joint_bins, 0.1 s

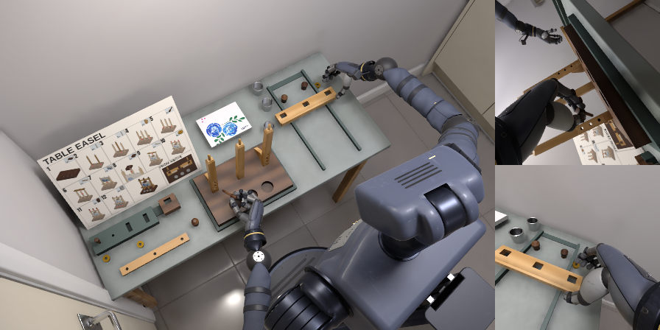R joints 7 51 -9 72 79 -41 -2, 530 -473 73, 8 40 -91, 98 -21 0, 62, tips 15 8 125, 21 85 125, 4 85 125, -13 86 121, -28 88 109. L joints -11 26 -42 106 -75 -13 6, 442 61 98, 97 9 -21, -9 100 1, 5, tips 16 -36 124, 24 -55 126, 6 -57 125, -10 -43 56, -22 -42 51. Torso joints 765. Base. Camera 105 339 1405, 28 -27 -92, -67 -74 1

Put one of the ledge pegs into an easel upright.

128 128 128 128 128 128 128 166 128 128 128 128 128 128 128 128 128 128 128 128 128 128 128 132 129 119 127 135 127 111 0 128 128 128 128 128 128 128 128 128 128 128 128 128 128 128 128 128 128 128
